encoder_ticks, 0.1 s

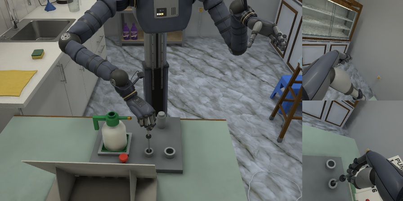R joints 53 51 -70 91 67 -39 1, 590 -208 192, 7 6 -100, 79 60 9, 2, tips 16 38 124, 24 54 125, 6 56 125, -10 40 65, -21 39 58. L joints 28 25 -11 131 -2 -91 94, 578 254 480, 78 -36 -52, -48 -87 -12, 96, tips 15 12 123, 21 -106 124, 4 -106 125, -13 -107 122, -28 -104 102. Torso joints 902. Base. Camera 1365 -366 899, -79 18 -59, 23 97 -2
2649,2625,1254,3085,2808,1607,2059,2,16,38,124,24,54,125,6,56,125,-10,40,65,-21,39,58,2371,2329,1925,3543,2028,1008,3112,96,15,12,123,21,-106,124,4,-106,125,-13,-107,122,-28,-104,102,902,0,0,2048

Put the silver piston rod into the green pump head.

2670,2639,1266,3113,2816,1574,2071,1,15,39,124,24,54,125,6,55,124,-10,40,65,-21,39,59,2371,2329,1925,3544,2028,1008,3112,96,15,12,123,21,-106,124,4,-106,125,-13,-107,122,-28,-104,102,902,0,0,2048
